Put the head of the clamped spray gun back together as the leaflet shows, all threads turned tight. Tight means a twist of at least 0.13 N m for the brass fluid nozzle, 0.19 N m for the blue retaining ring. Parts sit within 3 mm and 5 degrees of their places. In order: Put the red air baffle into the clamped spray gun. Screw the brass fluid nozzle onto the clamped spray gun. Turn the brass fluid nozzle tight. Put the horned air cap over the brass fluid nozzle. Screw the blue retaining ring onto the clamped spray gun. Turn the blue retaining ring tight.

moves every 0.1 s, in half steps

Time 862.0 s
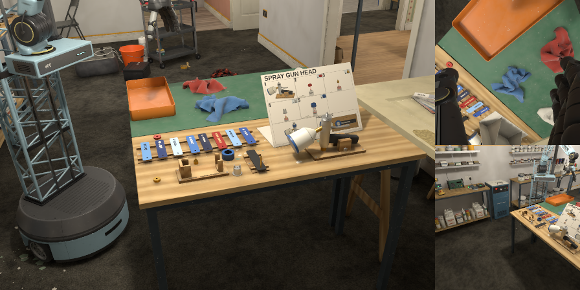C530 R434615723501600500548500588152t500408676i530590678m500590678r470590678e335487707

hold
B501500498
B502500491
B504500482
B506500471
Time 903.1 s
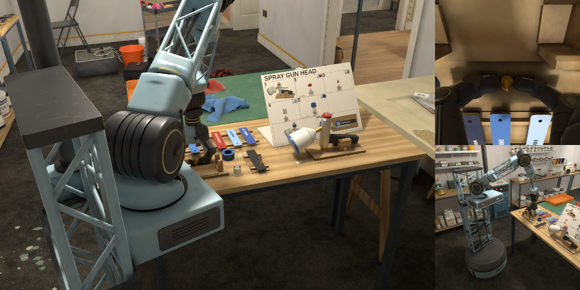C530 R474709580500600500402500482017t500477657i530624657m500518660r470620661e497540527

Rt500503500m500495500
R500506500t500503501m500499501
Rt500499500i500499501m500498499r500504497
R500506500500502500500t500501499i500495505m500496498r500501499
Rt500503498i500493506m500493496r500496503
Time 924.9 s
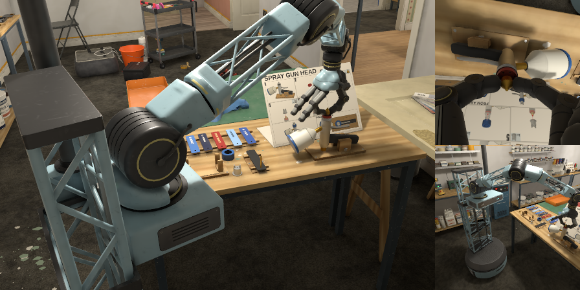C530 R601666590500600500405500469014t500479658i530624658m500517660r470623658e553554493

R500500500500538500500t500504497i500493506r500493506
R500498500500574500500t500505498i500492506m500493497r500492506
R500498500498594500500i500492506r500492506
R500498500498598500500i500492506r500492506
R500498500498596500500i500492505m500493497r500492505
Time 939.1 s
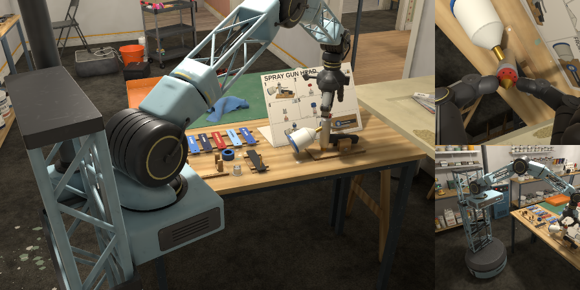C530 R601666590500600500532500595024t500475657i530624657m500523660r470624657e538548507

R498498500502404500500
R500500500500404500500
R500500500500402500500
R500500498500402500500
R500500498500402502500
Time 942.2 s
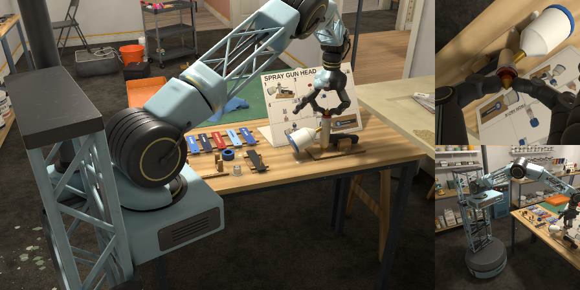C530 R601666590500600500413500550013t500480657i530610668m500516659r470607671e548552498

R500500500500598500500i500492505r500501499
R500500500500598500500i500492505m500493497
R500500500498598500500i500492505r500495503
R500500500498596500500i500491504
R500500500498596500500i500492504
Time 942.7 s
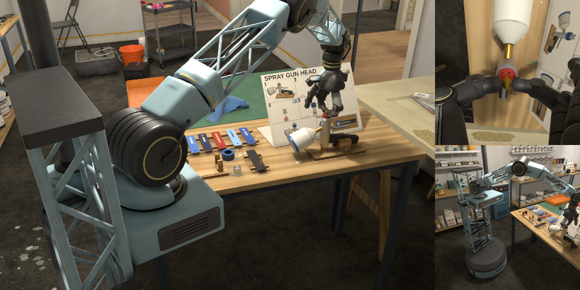C530 R601666590499600500480500598013t500480657i530598674m500516659r470604673e543550503

R500500500500596498500
R500500500498596498500r500498501
R500500500498598500500
R500500500500598500500
R500500498500596500500r500498501
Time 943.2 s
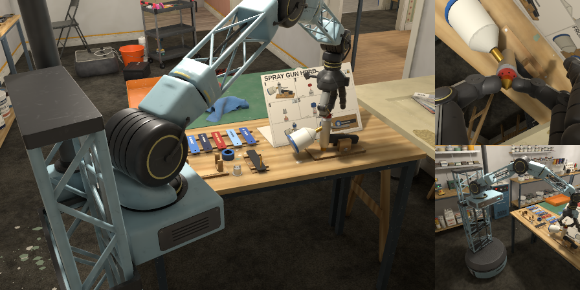C530 R601666590500600500560500580013t500480657i530595676m500516659r470601674e537548508

R500500498498596498500
R500500500498598500500
R500500500498600498500
R500500500500602498500
R498500500500602498500
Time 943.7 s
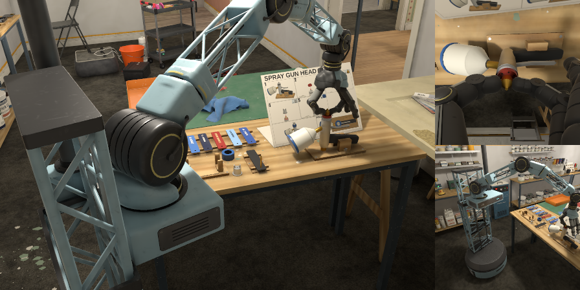C530 R601666590500600500600500505013t500480657i530595676m500516660r470600674e531548513

R498500498500600500500
R500502498498598500500
R500502500498598500500
R500500500498598498500
R500500498498596498500
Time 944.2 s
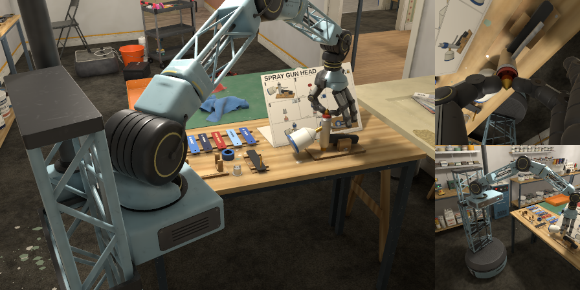C530 R601666590500600500569500428013t500480657i530595676m500516660r470600674e525549518

R498502500498596500500
R498502500500596500500
R498502500500598500500
R498500500498598498500
R500502500498590500500
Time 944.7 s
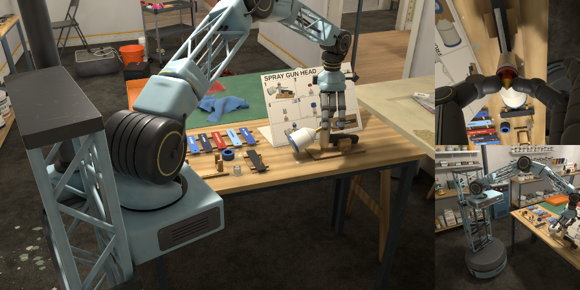C530 R601666590500600500492500400012t500480657i530594676m500516660r470600674e519551523

R502500500498558498500
R502500500500524500500
R500500500500504500500
hold
hold
Rt500502499m500496498
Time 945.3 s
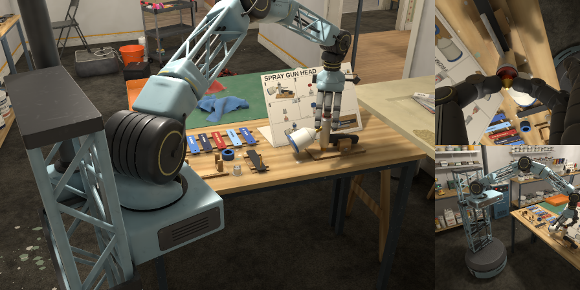C530 R601666590500600500475500403013t500480657i530594676m500516660r470600674e517552524

R500500498500498500500t500499500m500499500
Rm500501500
R500500500500492500500t500499500
R502500500500460500500t500499500m500501500
R502500500500426500500t500499500m500501500
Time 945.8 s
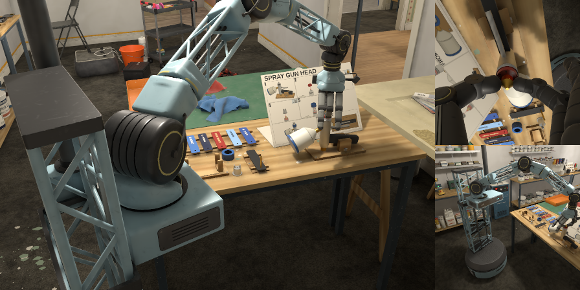C530 R601667590500600500492500400016t500478657i530594676m500518660r470600674e518551524

R502498498502408500500t500496500m500504500
R500498500502402500500t500495500m500505500
R502498500502400500500t500497500
R500500500500400502500t500499500i500515492m500502500r500512493
R502500500500408502500i500520489r500518488
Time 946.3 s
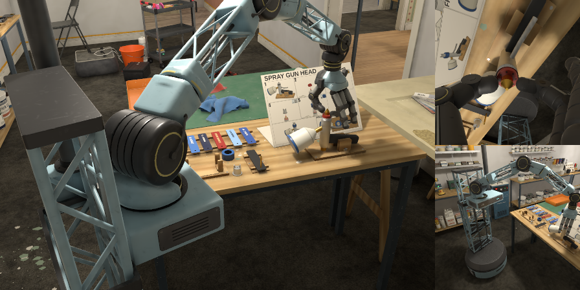C530 R601666590500600500570500429024t500475657i530601673m500523660r470606672e524549519

R500498500500440500500t500501501i500520488r500518487
R500498500502474500500i500516489r500513489
Rt500500501i500512491r500509493
Ri500508493r500506495
Ri500504496
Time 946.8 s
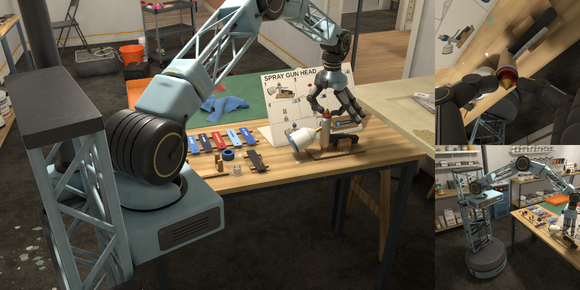C530 R601666590500600500582500443024t500475658i530622660m500523660r470624658e526548517

R500500500500502500500t500503500m500496500r500501499
Rt500505500m500495500
R502500498500504500500m500495500
Rt500504500m500495500
R502498498500504500500t500498500m500495500r500502498
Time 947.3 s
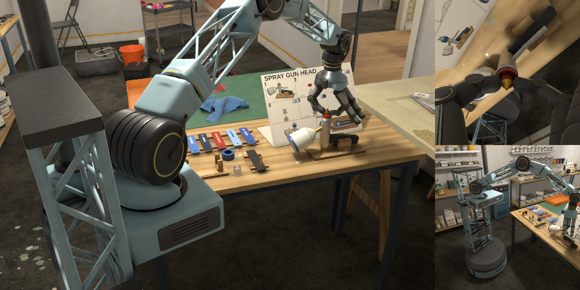C530 R601666590500600500581500442015t500479658i530620661m500517660r470623658e526549517

Rt500499500m500499500
R500500500500510500500t500506496i500503497m500490494r500499500
R500502500500524500500t500514492i500499500m500481487r500497503
R500502500498534500500t500518489i500496503m500474482r500494505
R500502500498538500500i500494505m500476484r500493505
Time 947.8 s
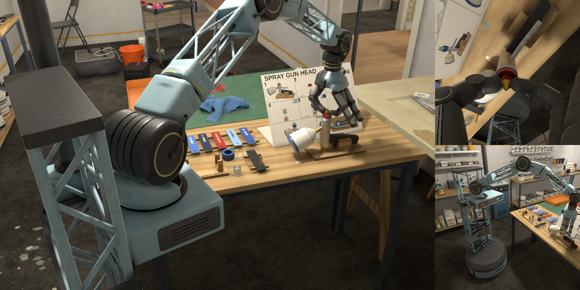C530 R602667590500600500570500428011t500480657i530614666m500515659r470618663e525549518

R500502500500538500500t500517491i500495503m500475484r500492506
R500502500500538500500i500497502r500492506
R500502500500538500500i500497502r500492505
R500504500500538500500i500494504m500474484r500495504
R500504500500538500500
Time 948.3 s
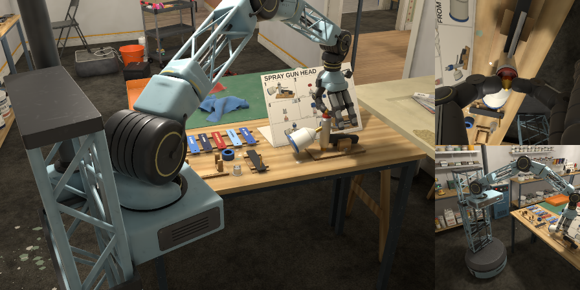C530 R601667590500600500543500410011t500481657i530607671m500515659r470607671e522550520

R500504498500538500500i500497502r500497502
R500504498498540500500i500498501r500498501
R498504498498540502500
R498504498500540502500
R498504498500538500500i500498501r500498501
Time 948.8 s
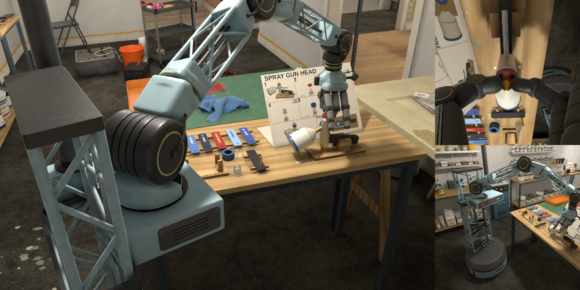C530 R602667590500600500511500401011t500481657i530604673m500515659r470605672e521551522

R496504499500538500500
R496504499500538500500
R494504499500540500500i500498501m500474483r500497501
R494504499500540500500
R494504501500532500500
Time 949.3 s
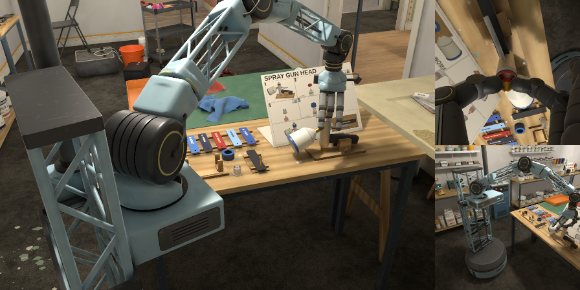C530 R602667589500600500478500402010t500481657i530601674m500515659r470600674e519552524

Ri500498501r500496502
hold
hold
Rt500508496m500486493r500499500
R492504503500498500500t500501500i500501500m500499500r500502499
Rt500499500m500501500
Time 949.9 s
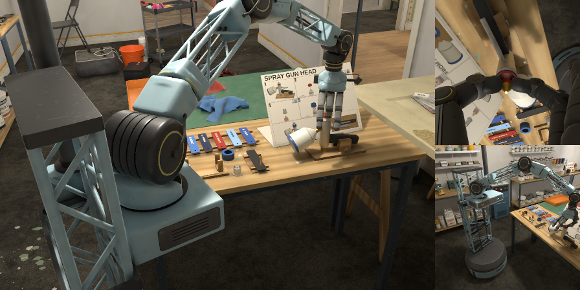C530 R602666589500600500475500403011t500481657i530600674m500515659r470597675e518552524

R492504501500490500500
R494500501500460500500t500499500
R496498501500428502500t500499500m500500499
R498496500500406502500t500495500i500501499m500505500r500502499
R500496500502400500500t500494500i500509494m500506500r500513492
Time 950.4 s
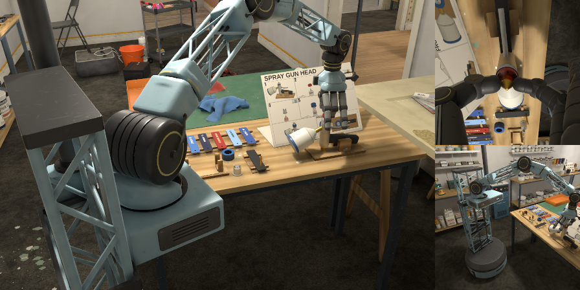C530 R601667590499600499517499401017t500478657i530601674m500518660r470599674e521551522

R502496500502400500500i500511493m500506500r500516490
R502498500502402500500t500499500i500517488m500503500r500516489
R502500500500408502500i500516488r500514489
R500500500500438502500t500502501i500510492r500510492
Rt500501501i500507494r500507494
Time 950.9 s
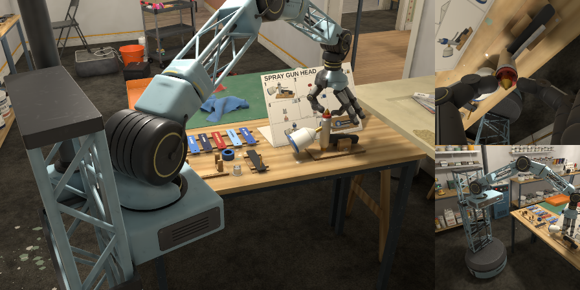C530 R602666590500600499581500442025t500475657i530621660m500523660r470620660e526549517

Rr500504497
Ri500503497m500499500
R500500498
Rt500503500m500497500
R500500498502502498500t500505500m500496501
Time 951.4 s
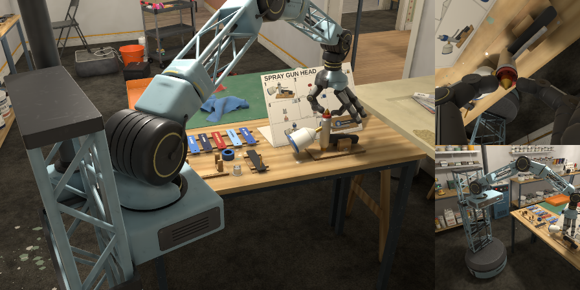C530 R602666590499600499582500443023t500475658i530624657m500522660r470625657e526549517

Rm500496501
R500500500500502500500t500504500m500495500
R500500500500504500500t500498500m500495500
Rm500495500
R500500498500510500500t500502498i500499501m500495498r500499501
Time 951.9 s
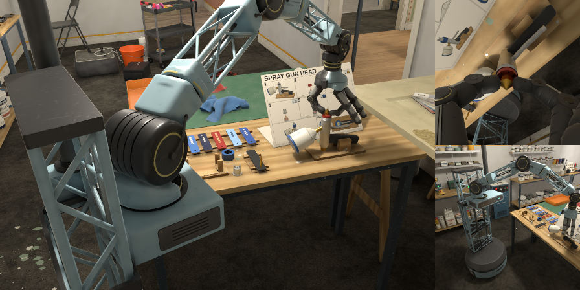C530 R601666590500600500581500441016t500477658i530625657m500516661r470624657e526548517

R500500500500524500500t500511494i500494505m500486491r500494505
R500502500500534500500t500517491i500493506m500477484r500493506
R500502500500538500500t500517491i500492506m500475483r500492506
R500502500500538500500t500517491i500492506m500474483r500492506
R500502500500538500500i500492506r500492506
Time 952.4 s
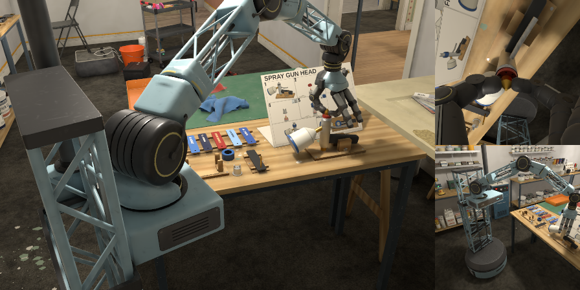C530 R601667590500600500562500422011t500480657i530616664m500515659r470616664e524549519

R500502500500538500500i500492505r500492505
R500504498500538500500i500492505r500492505
R498504498500538500500i500492505r500492505
R498504498500540500500i500492505r500492505
R500504498500540502500i500492505r500492505
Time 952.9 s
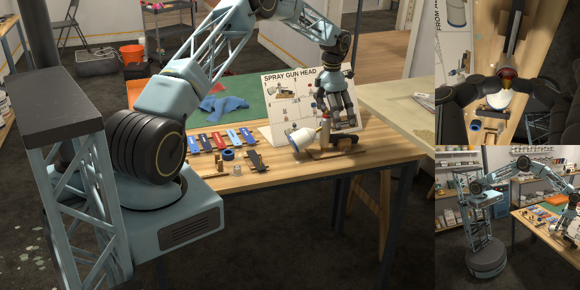C530 R602667590501600500534500406011t500481656i530604671m500515659r470604672e521549521

R498504498498540502500i500491504r500493504
R498504498498538500500
R496504499500538500500i500495502
R496504499500538500500
R496504499500540500500
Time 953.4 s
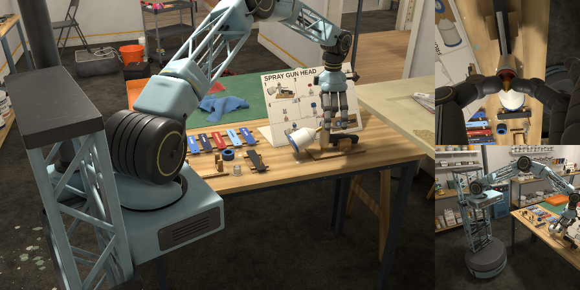C530 R602667590500600500502500400011t500481657i530595676m500515659r470598675e520551523

R494504499500540500500
R494504499500540500500
R494504499500530502500
R492504501500516502500
hold
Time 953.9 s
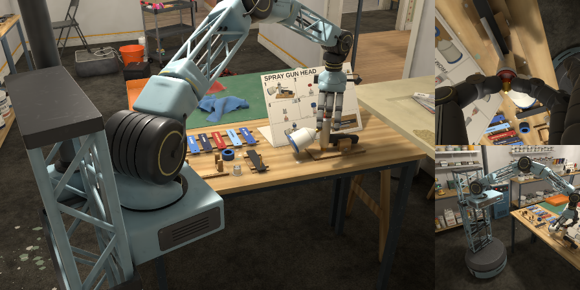C530 R602667589500600500475500403010t500481657i530595676m500515659r470598675e518552524

hold
Rt500512494m500480488r500499500
R492504501500498500500t500504498m500492497
Rt500499500m500499500r500501500
R492502501500490500500m500501500r500501500
R492500501500460500500t500499500
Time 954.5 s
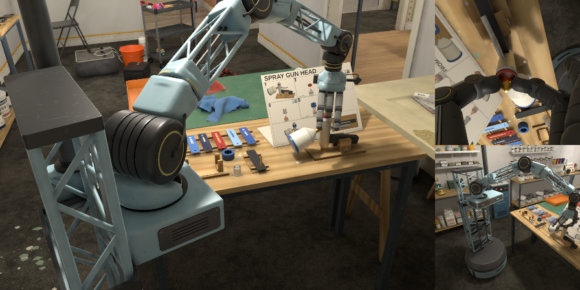C530 R602667589500600500479500402014t500479657i530595676m500516660r470598675e518552524

R496498501500424500500t500499500m500501500
R498496500502402500500t500497500m500502500
R502496500502398500500t500495500i500510495m500506499r500509495
R500498500502400500500t500495501i500517491m500507500r500515491
R500500500502400500500t500498501i500517491m500505500r500520487
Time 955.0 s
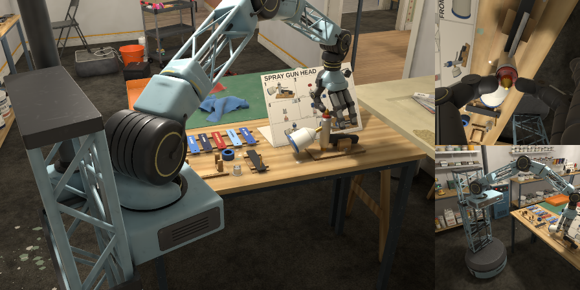C530 R601666590500600500558500419024t500474657i530606671m500522659r470608670e523549520

R500500500502410500500t500500501i500516489m500502501r500517487
R502498500500444500500i500514489r500512491
R500498500500478500500t500501500i500512491m500499500r500508493
hold
hold
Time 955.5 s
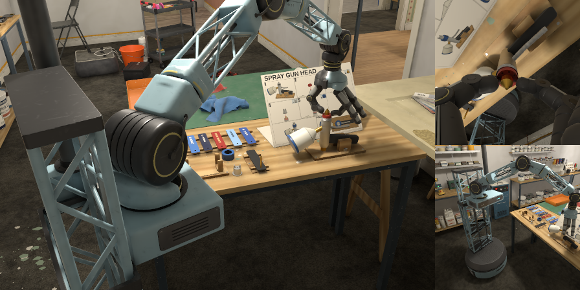C530 R601666590500600500582500443024t500475658i530624657m500523660r470624658e526548517

Ri500501499
hold
Rt500502500m500498500
Rt500505500m500495500
R502500502500502500500
R502500502500504500500t500504500m500495500
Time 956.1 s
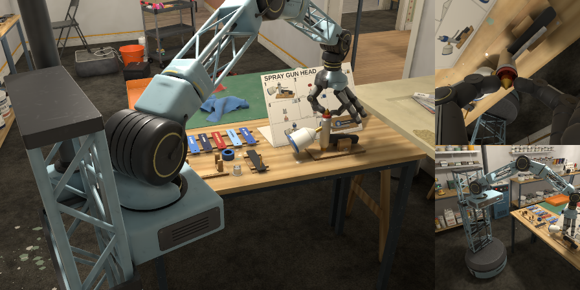C530 R602666590500600500582500442017t500478658i530625657m500518660r470624657e526548517

Rt500498500m500495500
R500500498500504500500t500498500m500495500
R500500498500506502500t500503498i500499501m500495497r500499501
R500502500500518502500t500511494i500493506m500486491r500494505
R500504500500530500500t500517491m500477484r500493506
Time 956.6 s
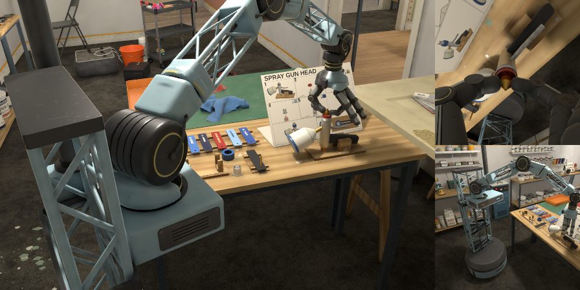C530 R602666590499600500576501435012t500479657i530622660m500515659r470621660e526549517

R498502500498536498500t500517491i500493506m500476484r500492506
R500502498498538500500t500517491i500492506m500475484r500492506
R500504498500538500500i500492506m500474484r500492506
R500504498500538500500i500492506r500492505
R498504498500540500500i500492505r500492505
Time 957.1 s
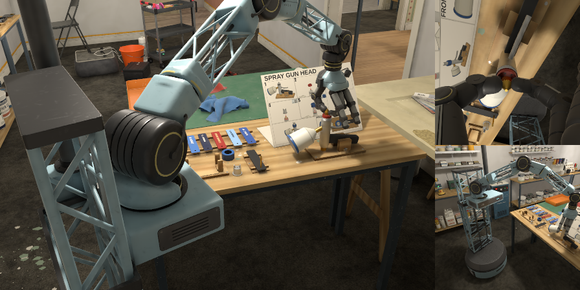C530 R602666590500600500552500414011t500481657i530611668m500515659r470609668e524549519

R498506498498540500500i500492505r500492505
R495506497498540500500r500492505
R495506497498538500500i500493504r500492505
R495506497500538500500t500516492m500474483r500492504
R495506497500540500500
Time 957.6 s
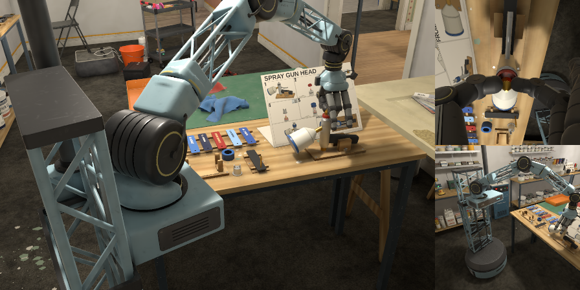C530 R602666590500600500521500402010t500481657i530601674m500515659r470598675e521550521

R494506497500540500500i500497501
R494506499498540500500m500474482r500497501
R494506499498538500500i500498501
R494506499500538500500t500516491i500496501
R494506499500540500500
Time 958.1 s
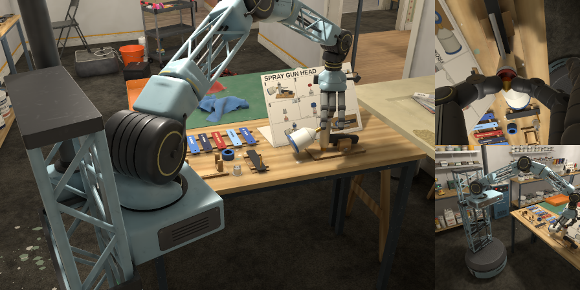C530 R602666590500600500488500401010t500481657i530596676m500515659r470594676e519551523

R494506501500536500500
R494506501498524500500
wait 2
Rt500512493m500477486
Rt500509498i500502499m500480490r500502499
Rt500494514i500510495m500497509r500511495
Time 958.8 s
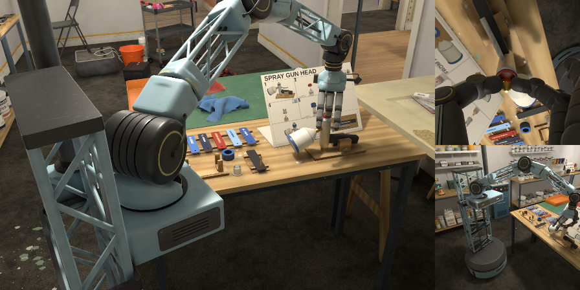C530 R602666589500600500474500403010t500481657i530595676m500515659r470594676e518552524

Rt500463524i500516491m500537523r500520489
Rt500438520i500520488m500560521r500521487
Rt500433513i500518488m500562515r500519486
Rt500453500m500555499r500514489
Rt500477496i500508495
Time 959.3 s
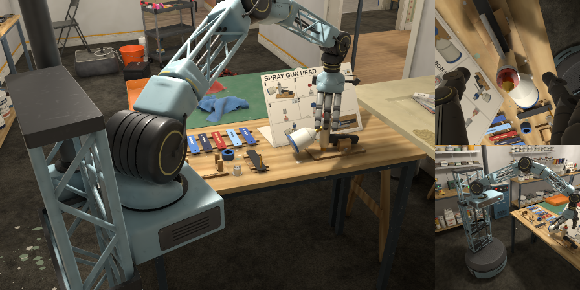C530 R601668590500600499474499403133t500419680i530618662m500576683r470620660e518552524

R499494496502500500500t500488496i500505496m500515496
R500500500i500504497m500505498
R500484502t500500498m500498499
R500456500t500505499m500493500
R492438497500498500500t500509499m500490499
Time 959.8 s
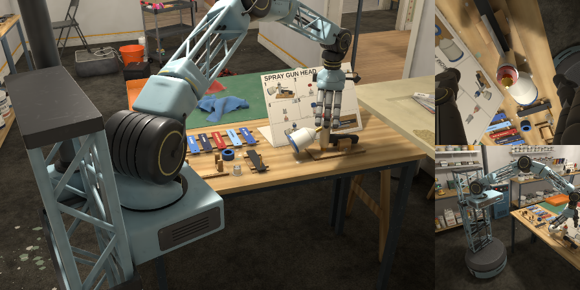C530 R601664590500600500474500403151t500412677i530621660m500586679r470625657e517550524

R475438491t500510499m500489499
R451460483500494500500t500510499i500503497m500489499
R430486475500492500500t500508500m500490500
R417510471498490500500t500506500m500490500
R415520471498488500500t500506500m500489500
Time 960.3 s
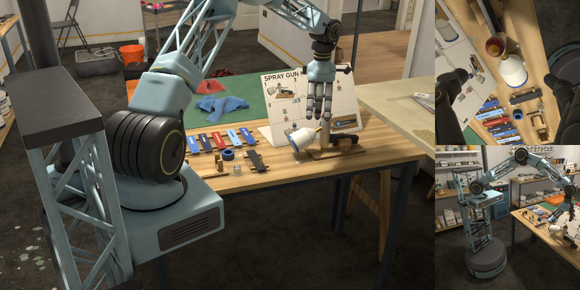C530 R589656585500600500479501402121t500425676i530621660m500570678r470625657e507536520

R415524471498488500500t500507499m500488500
R415524469500486502500t500508499m500488500
R417524469500486502500t500508500m500488501
R417524471498484500500t500508500m500488500
R417526471498484500500t500509500m500488500
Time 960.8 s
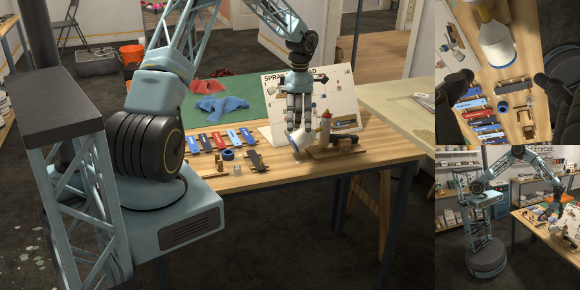C530 R568662578500600501491501400094t500434676i530621661m500552678r470625657e496525517

R416528473498484500500t500509500m500488500
R419526471500484500500t500510500m500488500
R417528471500484500500t500510500m500488500
R417528471500484500500t500509500m500489500
R417530471498484502500t500509500m500495500
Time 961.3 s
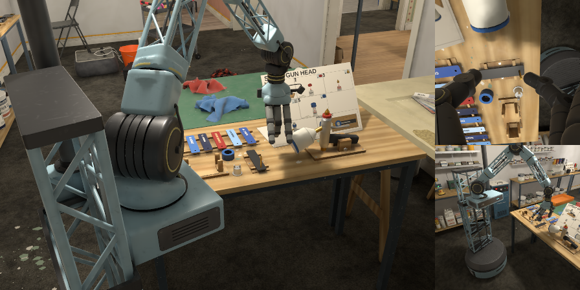C530 R547670571500600501506501400064t500447676i530621661m500535678r470625657e488519514

R420530473498484502500t500510500m500496500
R420530473498486500500t500512500
R419532471500486500500t500512500
R419534471500488500500t500508500
R421538472500488500500t500507499i500502498m500488497r500497503
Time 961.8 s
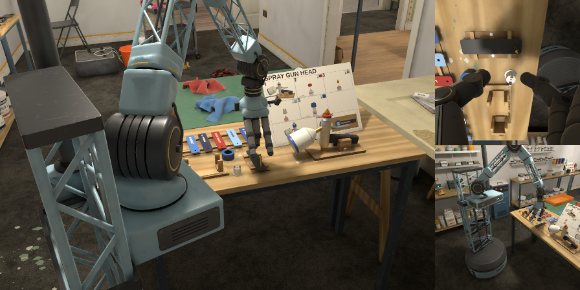C530 R527678564500600500518500402047t500461676i530621661m500531678r470625657e481515513

R426540474500490500500t500501500i500504496m500501500r500500501
R436542478500492502500t500503500m500502500
R457538484498494502500t500503500r500501499
R479528491
R492514497500498500500
